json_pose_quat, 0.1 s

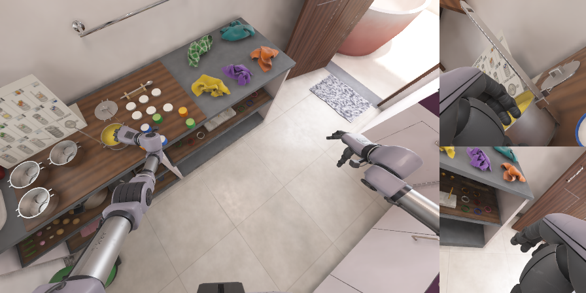R 431 -477 219, 0 0 -100, 100 0 0, 96, tips 15 -12 123, 26 105 124, 5 106 125, -16 106 122, -40 102 103. L 602 474 60, 18 55 -82, -31 -75 -58, 32, tips 15 -23 125, 23 -70 125, 5 -70 125, -13 -71 121, -33 -71 109. Base. Camera 216 -2 856, 36 -1 -93, -3 -100 0
{"right": {"position": [0.431, -0.477, 0.219], "rotation": [0.000, -0.707, -0.707, 0.000], "gripper": 0.096, "thumb": [0.015, -0.012, 0.123], "index": [0.026, 0.105, 0.124], "middle": [0.005, 0.106, 0.125], "ring": [-0.016, 0.106, 0.122], "little": [-0.040, 0.102, 0.103]}, "left": {"position": [0.602, 0.474, 0.060], "rotation": [0.301, -0.936, 0.181, -0.040], "gripper": 0.032, "thumb": [0.015, -0.023, 0.125], "index": [0.023, -0.070, 0.125], "middle": [0.005, -0.070, 0.125], "ring": [-0.013, -0.071, 0.121], "little": [-0.033, -0.071, 0.109]}, "base": [0.000, 0.000, 0.000]}

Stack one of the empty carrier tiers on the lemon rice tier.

{"left": {"position": [0.602, 0.474, 0.074], "index": [0.023, -0.071, 0.125], "middle": [0.005, -0.071, 0.126]}}
